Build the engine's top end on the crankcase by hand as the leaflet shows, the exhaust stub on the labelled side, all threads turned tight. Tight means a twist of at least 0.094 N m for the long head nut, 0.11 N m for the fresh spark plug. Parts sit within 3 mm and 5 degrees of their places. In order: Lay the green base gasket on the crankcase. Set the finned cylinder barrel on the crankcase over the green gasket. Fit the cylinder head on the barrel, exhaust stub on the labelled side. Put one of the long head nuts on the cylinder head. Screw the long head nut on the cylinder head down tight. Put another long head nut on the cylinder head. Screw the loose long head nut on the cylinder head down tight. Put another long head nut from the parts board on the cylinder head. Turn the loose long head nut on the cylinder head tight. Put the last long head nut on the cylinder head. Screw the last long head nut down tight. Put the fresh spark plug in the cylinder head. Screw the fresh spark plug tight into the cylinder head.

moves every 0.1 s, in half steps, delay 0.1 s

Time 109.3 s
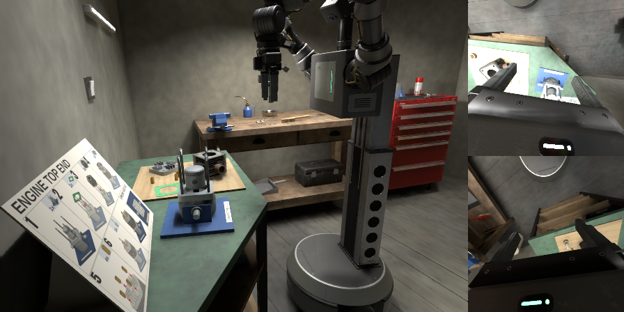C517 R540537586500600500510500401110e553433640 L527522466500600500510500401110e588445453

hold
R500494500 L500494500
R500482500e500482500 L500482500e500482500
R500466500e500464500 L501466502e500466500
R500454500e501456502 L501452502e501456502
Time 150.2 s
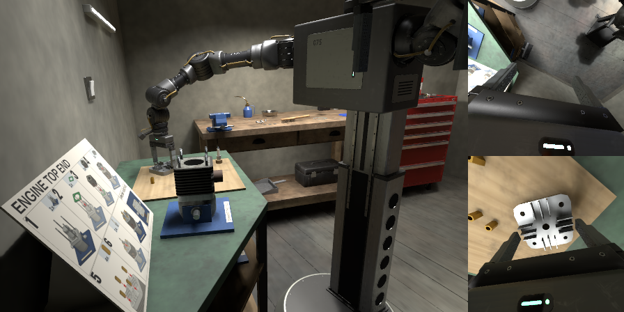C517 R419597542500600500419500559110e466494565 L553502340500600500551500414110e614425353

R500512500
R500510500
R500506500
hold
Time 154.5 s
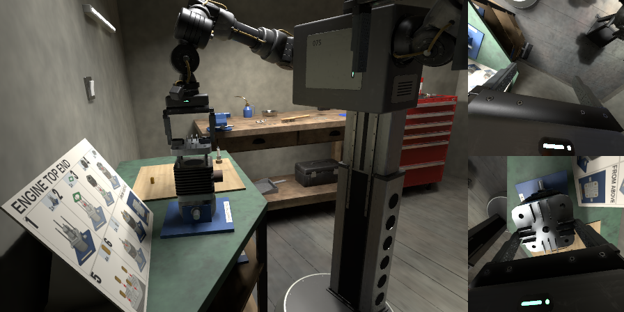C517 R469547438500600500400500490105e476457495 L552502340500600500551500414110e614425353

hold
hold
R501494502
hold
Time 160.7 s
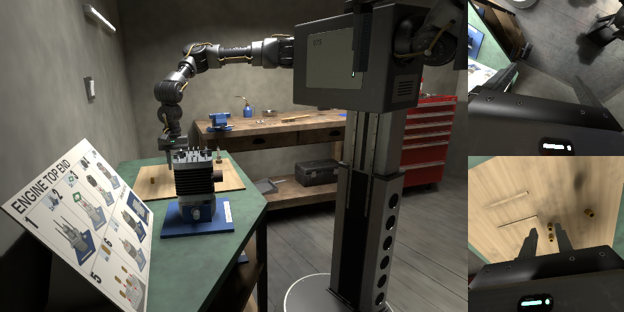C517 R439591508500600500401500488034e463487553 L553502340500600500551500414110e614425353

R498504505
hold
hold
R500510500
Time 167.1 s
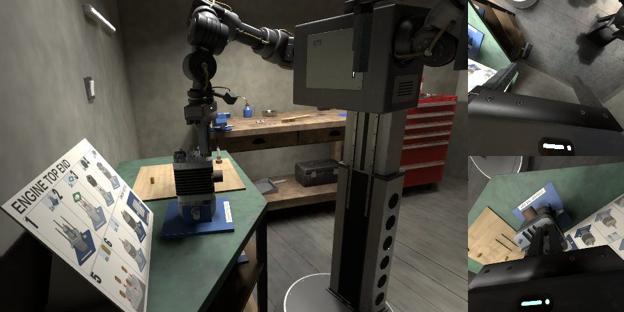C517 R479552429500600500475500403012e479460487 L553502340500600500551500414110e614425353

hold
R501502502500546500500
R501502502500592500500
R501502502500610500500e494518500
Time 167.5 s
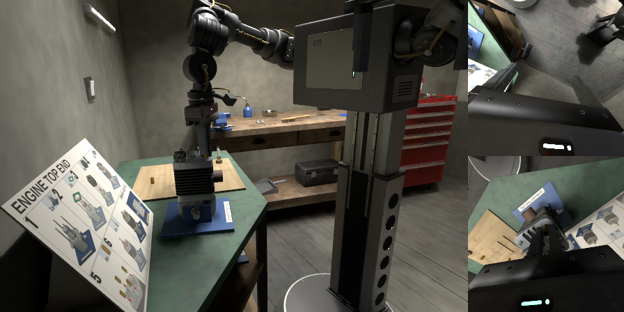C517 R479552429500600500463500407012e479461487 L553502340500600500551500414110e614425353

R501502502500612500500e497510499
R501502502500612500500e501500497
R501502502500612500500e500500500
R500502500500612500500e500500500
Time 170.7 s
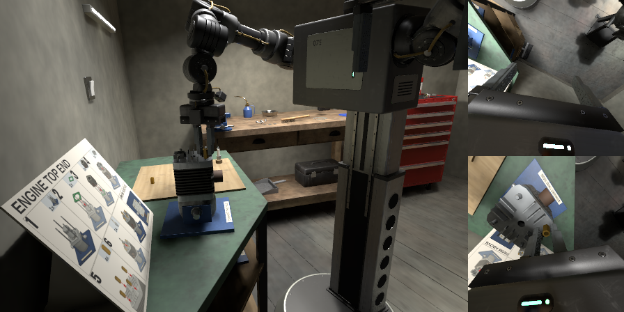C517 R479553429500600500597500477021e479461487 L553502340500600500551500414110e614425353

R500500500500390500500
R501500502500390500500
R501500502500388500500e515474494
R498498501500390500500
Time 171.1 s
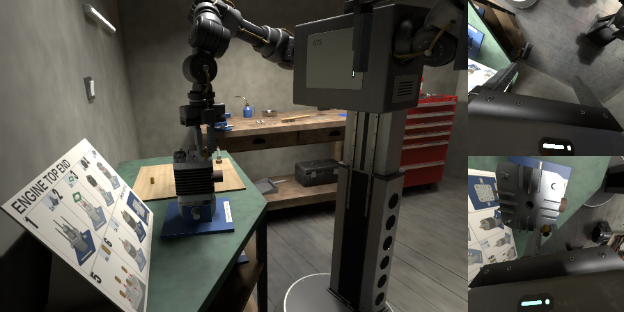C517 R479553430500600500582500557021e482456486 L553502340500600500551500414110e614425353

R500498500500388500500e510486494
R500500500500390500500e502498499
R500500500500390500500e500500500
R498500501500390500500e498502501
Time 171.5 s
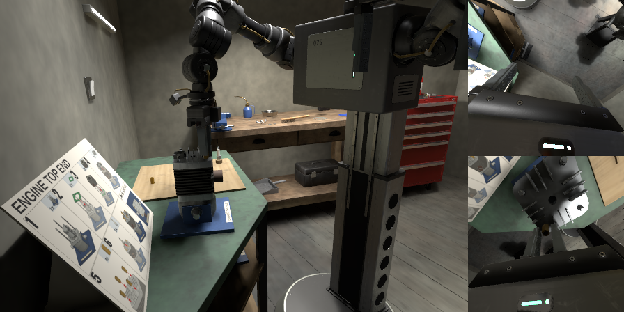C517 R479553429500600500512500599021e484453485 L553502340500600500551500414110e614425353

R501500502500388500500
R501500502500388500500e501498502
R500500500500390500500e495506504
R500500500500390500500e497502503
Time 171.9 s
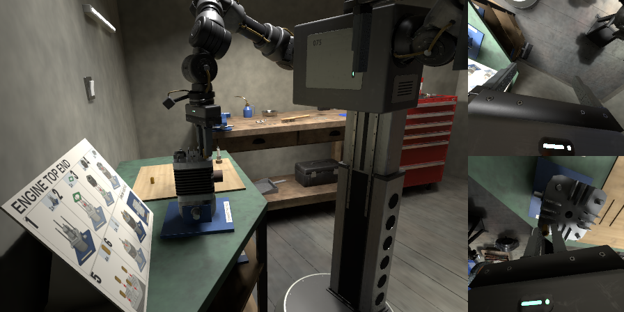C517 R479553430500600500434500575021e484452485 L553502340500600500551500414110e614425353

R500500500500390500500e500498500
R500500500500390500500e500500500
R500500500500390500500
R500500500500390500500e501498502
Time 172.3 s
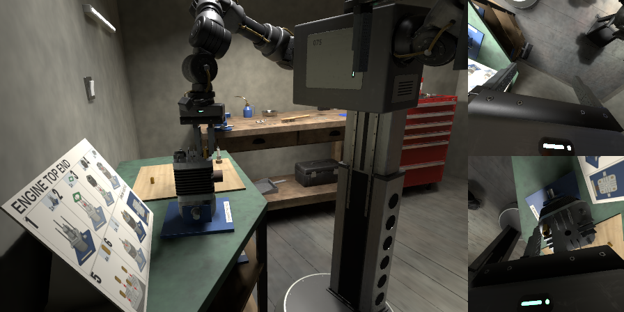C517 R479553429500600500400500502021e484453485 L553502340500600500551500414110e614425353

R500498500500388500500e495506504
R501500502499390498500
R499500503500394500500e498500501
R500498500500410500500
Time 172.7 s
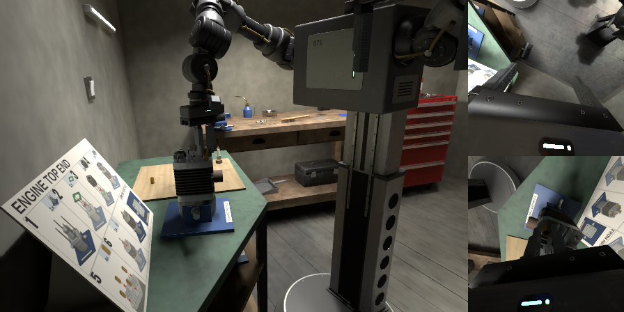C517 R479553430500600500431500428021e484452485 L553502340500600500551500414110e614425353

R500500500500434500500
R502500499500466500500
hold
hold
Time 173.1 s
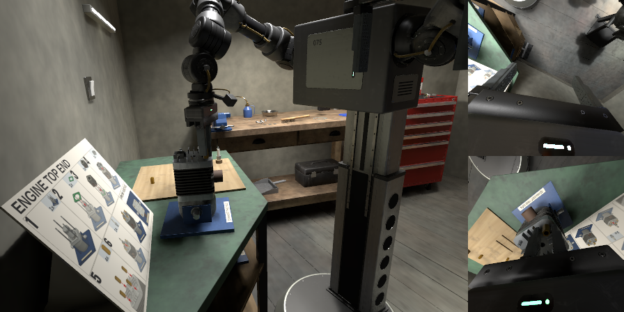C517 R479553429500600500475500403021e485451485 L553502340500600500551500414110e614425353

R498500501500500500479
hold
hold
hold
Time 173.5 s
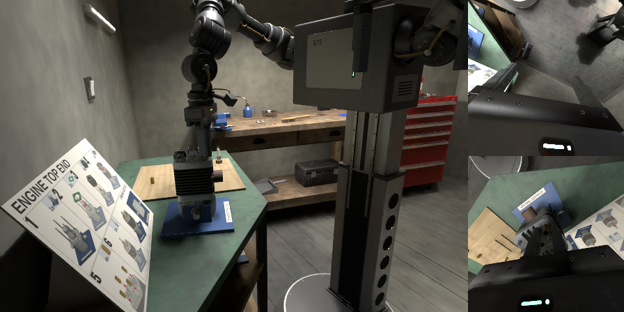C517 R479553429500600500475500403021e485451485 L553502340500600500551500414110e614425353

hold
hold
R501500502
hold
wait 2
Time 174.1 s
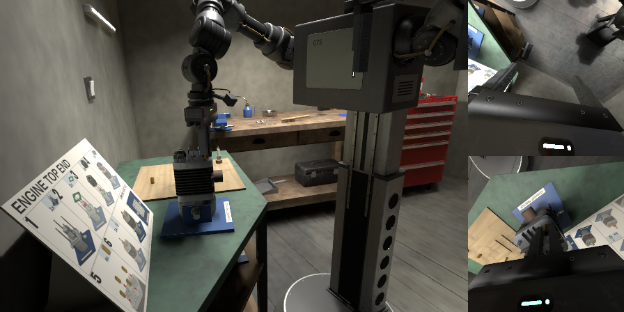C517 R479553429500600500475500403012e485451485 L553502340500600500551500414110e614425353

R501500502500546500500
R501500502500592500500
R501500502500610500500
R501500502500610500500
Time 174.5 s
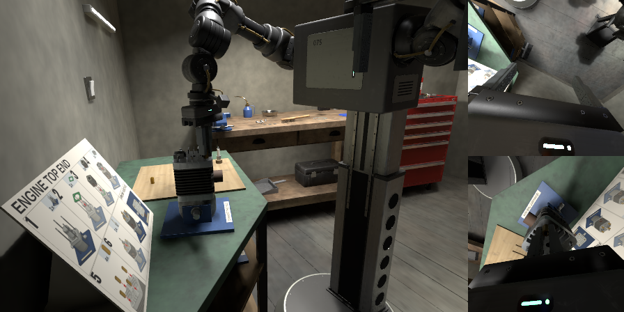C517 R479553429500600500436500423012e483453485 L553502340500600500551500414110e614425353

R500500500500612500500
R500500500500614500500
R500500500500610500500
R500500500500610500500
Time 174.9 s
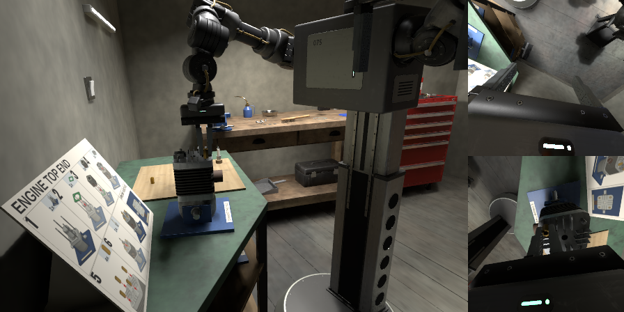C517 R479553429500600500400500497012e480459487 L553502340500600500551500414110e614425353

R500500500500610500500e491520506
R500500500500612500500e497506503
R500500500500612500500e500500500
R500500500500612500500e500500500
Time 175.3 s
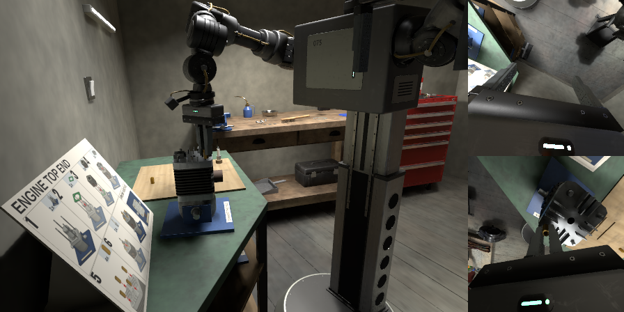C517 R479553429500600500430500571012e478463488 L553502340500600500551500414110e614425353

R500500500500612500500e500500500
R501500502500612500500e500500500
R501500502500612500500e500498500
R499498503500612500500e500500500
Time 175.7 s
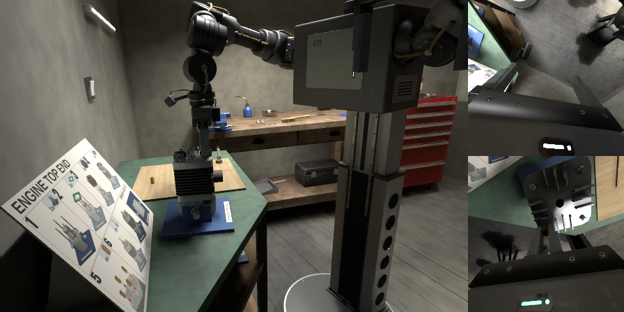C517 R479553429500600500506500600012e478463488 L553502340500600500551500414110e614425353

R499498503500610500500e501500497
R499498503500610500500e499504498
R499498503500614500500e501498497
R501498502500612500500e503496497
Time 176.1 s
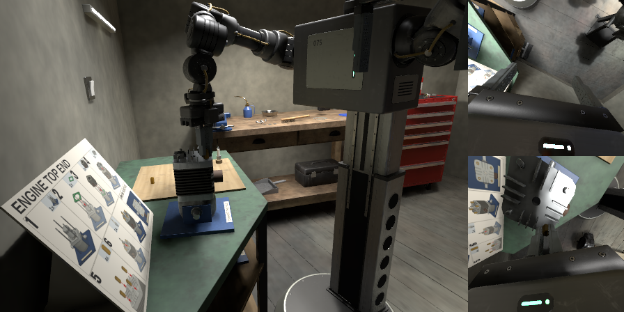C517 R479553429500600500579500562012e478464488 L553502340500600500551500414110e614425353

R501498502500610500500e503496497
R501498502502610499500e501502497
R501498502500610500500e501500497
R501498502500606500500
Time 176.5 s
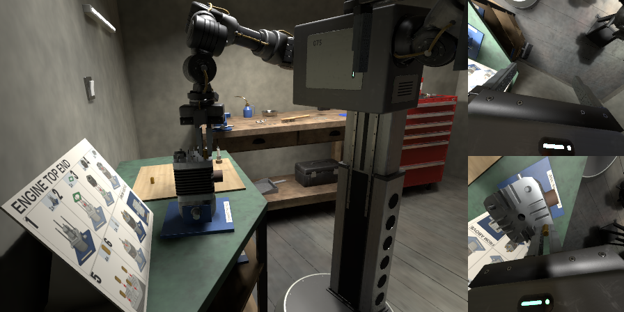C517 R479553429500600500599500483012e478463488 L553502340500600500551500414110e614425353

R501498502500586500500
R501498502500560500510e498504501
R501498502500532500509
hold
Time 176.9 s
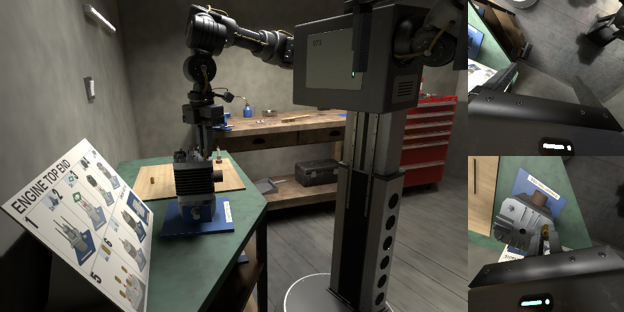C517 R479553429500600500574500433012e478465488 L553502340500600500551500414110e614425353

hold
R500500500500492500500
R500500500500454500500e506486498
R500500500500412500500
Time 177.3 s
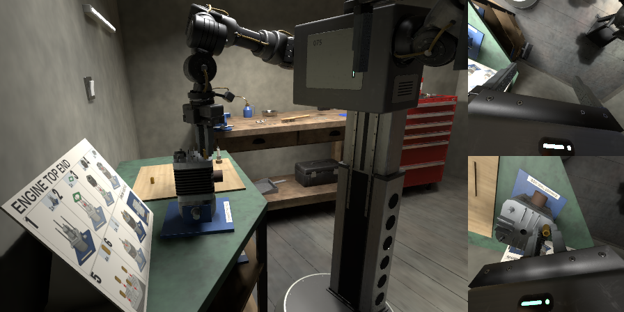C517 R479553430500600500577500436021e478465488 L553502340500600500551500414110e614425353

R501500502500390500500
R501500502502388499500e513472495
R500498500500390500500
R500498500500390500500
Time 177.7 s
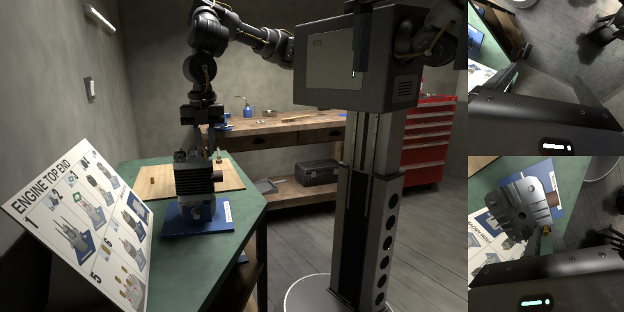C517 R479553430500600500599500511021e480460487 L553502340500600500551500414110e614425353

R500500500500388500500e516474492
R500500500500388500500
R498498501500390500500
R501498502500388500500e507488497
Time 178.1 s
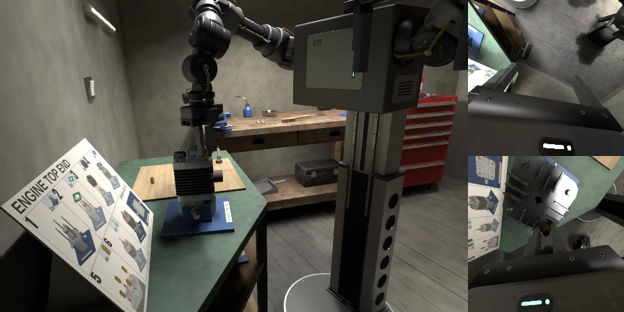C517 R479553429500600500559500581021e483454485 L553502340500600500551500414110e614425353

R501500502500388500500e502496499
R500500500500388500500e500500500
R498500501500388500500e498502501
R500500500500390500500e497502503
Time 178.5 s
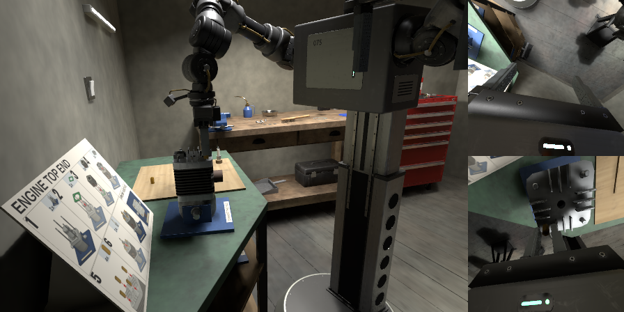C517 R479553429500600500478500598021e484453485 L553502340500600500551500414110e614425353

R500500500500388500500
R500500500500390500500e501498502
R501500502500388500500
R500500500499390498500e499500503
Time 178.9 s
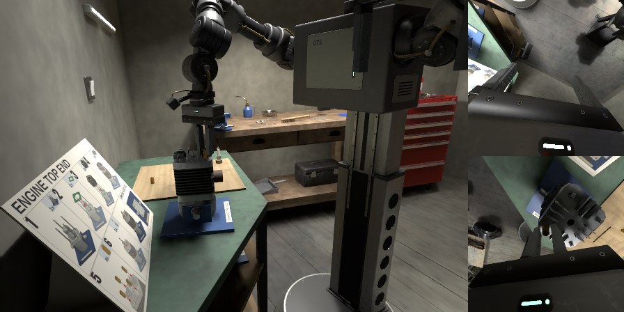C517 R479553429500600500413500550021e484452485 L553502340500600500551500414110e614425353

R500498500499388498500e495504504
R500500500500390500500e497502503
R500500500500388500500e500500500
R501500502500388500500e500500500
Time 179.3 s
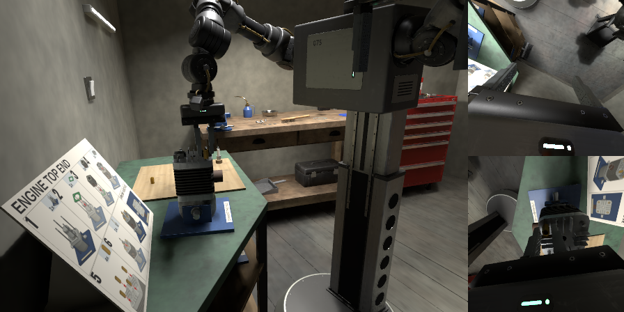C517 R479553429500600500405500469021e484452485 L553502340500600500551500414110e614425353

R501500502500388500500e500500500
R500500500500394500500e498502501
R500500500500412500500
R498500501500436500500
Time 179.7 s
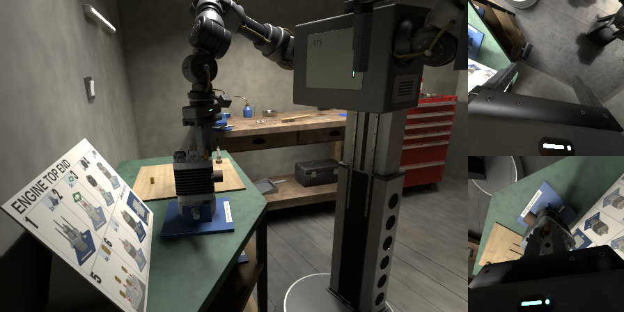C517 R479553429500600500456500410021e484453485 L553502340500600500551500414110e614425353

R500500500500464500500
hold
hold
R501498502500500500479
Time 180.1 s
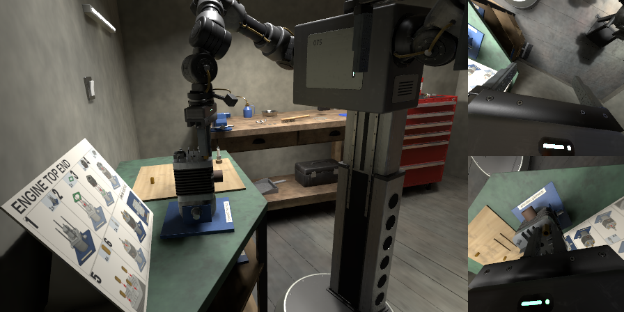C517 R479553429500600500478500402021e485451484 L553502340500600500551500414110e614425353

hold
R500500500
hold
hold
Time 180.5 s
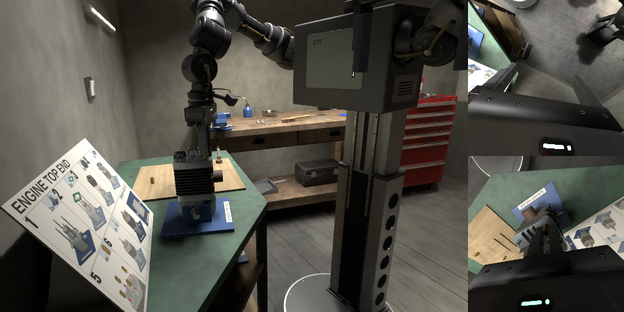C517 R479553429500600500478500402012e485451484 L553502340500600500551500414110e614425353

hold
R501500502500548500500
R501500502500594500500
R501500502500610500500
R501500502500612500500
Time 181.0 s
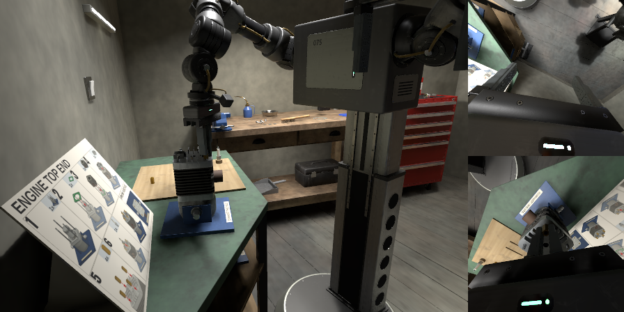C517 R479553429500600500447500415012e483453485 L553502340500600500551500414110e614425353

R501500502500612500500
R501500502500612500500
R501500502500612500500
R501500502500610500500
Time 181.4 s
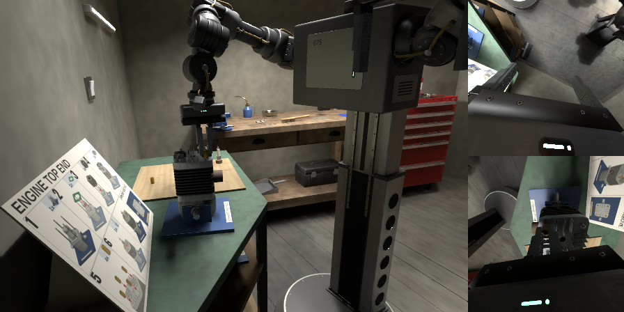C517 R479553429500600500401500484012e480459487 L553502340500600500551500414110e614425353

R501500502500612500500
R501500502500610500500e498506501
R501500502500612500500e502496499
R501500502500612500500e502496499
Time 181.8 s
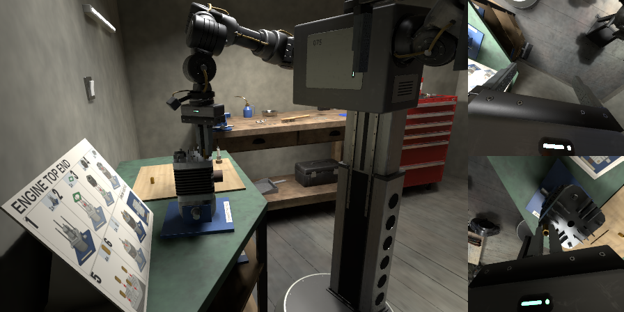C517 R479553429500600500421500562012e478463488 L553502340500600500551500414110e614425353

R501500502500610500500e500500500
R501500502500612500500e500500500
R501500502500612500500e501498497
R501500502500610500500e501500497
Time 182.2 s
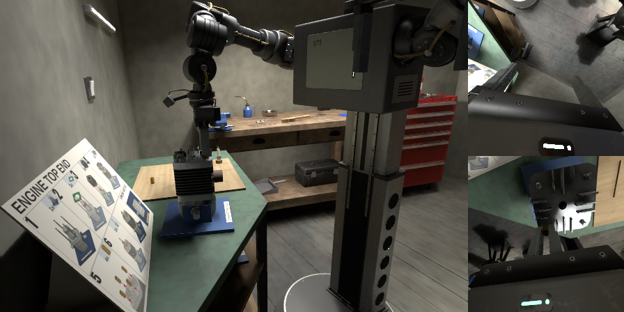C517 R479553429500600500493500600012e478463488 L553502340500600500551500414110e614425353

R501500502500610500500e500502500
R501500502500610500500e500502500
R501500502500612500500e501498497
R501500502500612500500
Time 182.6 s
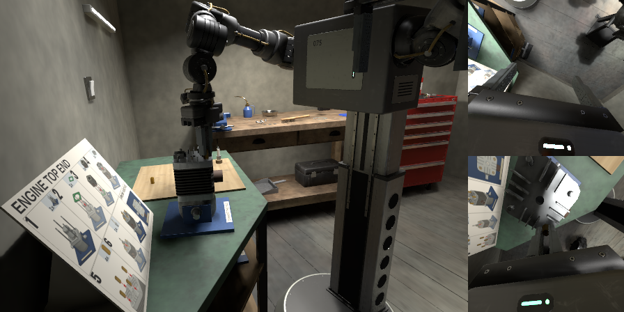C517 R479553429500600500570500572012e478463488 L553502340500600500551500414110e614425353

R501500502500612500500e501500497
R501500502500610500500e504492499
R501500502500612500500e502496499
R501500502500608500500
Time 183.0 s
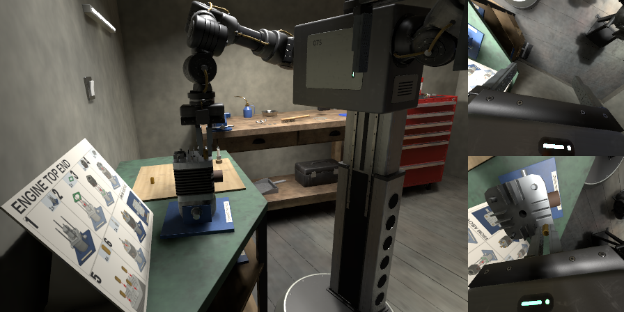C517 R479553429500600500600500497012e478463488 L553502340500600500551500414110e614425353

R501498502500590500500
R501498502500566500510
R501498502500536500509e500500500
hold
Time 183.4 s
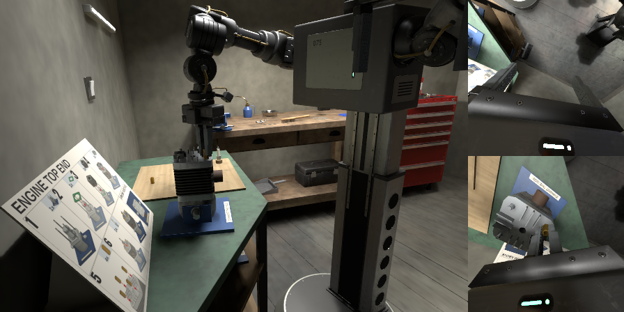C517 R479553429500600500577500436017e477466488 L553502340500600500551500414110e614425353

hold
R500502500500492500500
R498502501500454500500
R500500500500412500500
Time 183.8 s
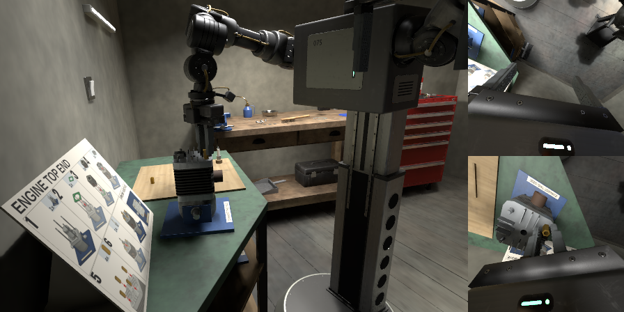C517 R479553430500600500574500433021e477465488 L553502340500600500551500414110e614425353

R502498499500394500500
R500498500500388500500e512472493
R500498500500388500500
R500498500500390500500
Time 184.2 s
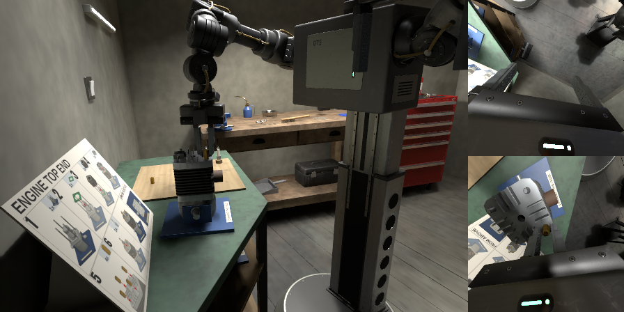C517 R479553429500600500600500501021e479461487 L553502340500600500551500414110e614425353

R501500502500388500500e515474494
R498500501500388500500
R500500500500390500500
R500500500500388500500
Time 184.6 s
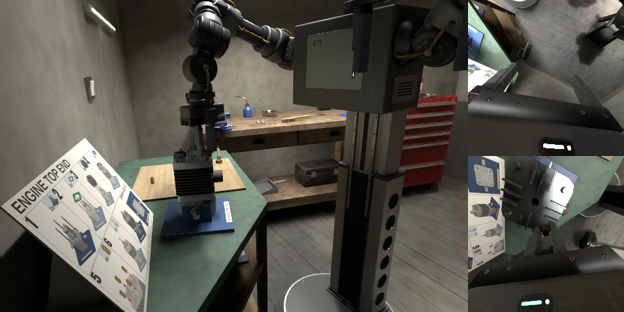C517 R479553430500600500567500574021e482455486 L553502340500600500551500414110e614425353

R501498502500388500500e509486494
R501500502500388500500e500498500
R500500500500388500500
R498500501500390500500e500500500
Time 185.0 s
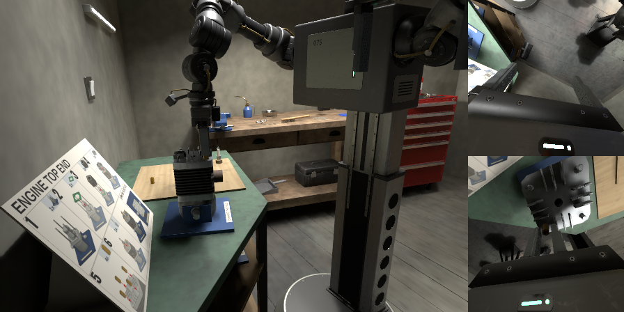C517 R479553430500600500489500599021e484453485 L553502340500600500551500414110e614425353

R500498500500388500500e497502503
R500500500500390500500
R500500500500390500500e502498499
R501500502500388500500e493506505
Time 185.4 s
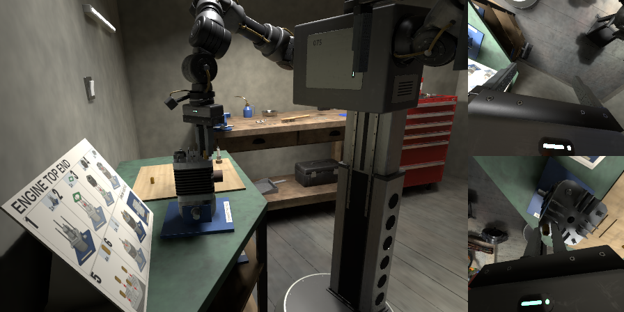C517 R479553429500600500419500559021e485452485 L553502340500600500551500414110e614425353

R501500502499388498500
R498500501500388500500e499500503
R500500500500388500500
R500500500500388500500e499500503
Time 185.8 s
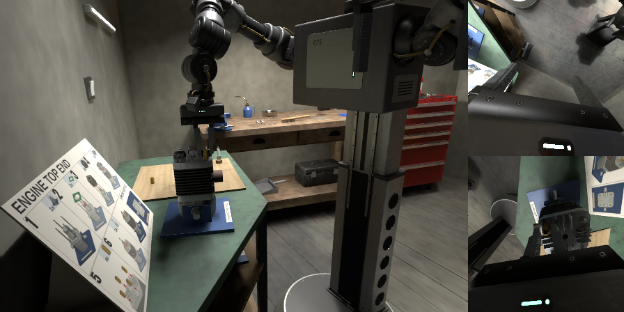C517 R479553430500600500402500479021e484452485 L553502340500600500551500414110e614425353

R500498500500390500500e495506504
R500500500500392500500
R500500500500410500500e498502501
R501498502500436500500
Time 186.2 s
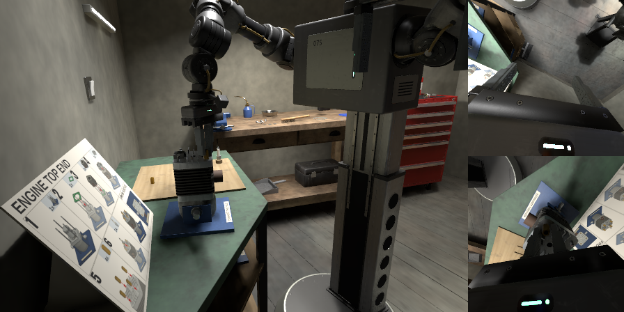C517 R479553429500600500449500414021e484452485 L553502340500600500551500414110e614425353

R501500502500466500500
hold
hold
R500500500500500500479
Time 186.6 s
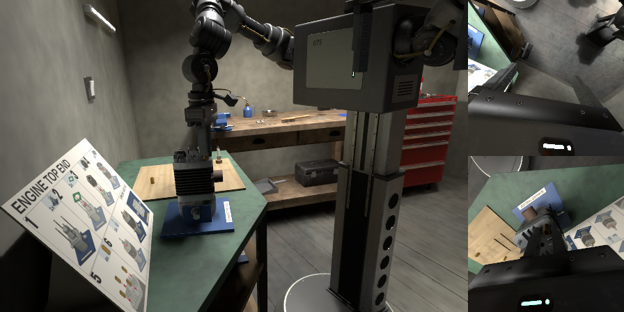C517 R479553430500600500478500403021e484452485 L553502340500600500551500414110e614425353

hold
hold
hold
hold
